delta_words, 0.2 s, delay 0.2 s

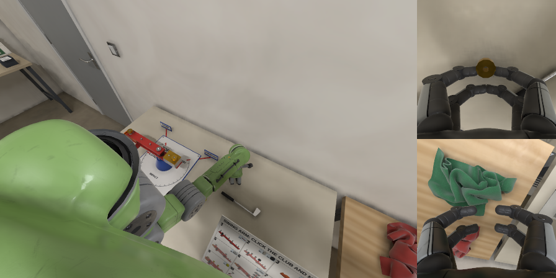R 652 664 -235, 0 100 0, -98 0 21, 28, tips 18 -22 130, 18 22 130, -18 22 130, -18 -22 130. L 137 833 359, 0 100 0, 12 0 -99, 20, tips 19 17 130, 18 -20 129, -18 -6 131, -18 6 131. Base. Camera 859, 0 79 61, 100 0 0

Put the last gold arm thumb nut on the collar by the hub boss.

R right 0 tipaway 0 open 1t500500500i500501500m500500500r500500500 L left 75 up 50 away 39 cw 2 close 15t500490495i500514493m500516490r500484490 B500500500
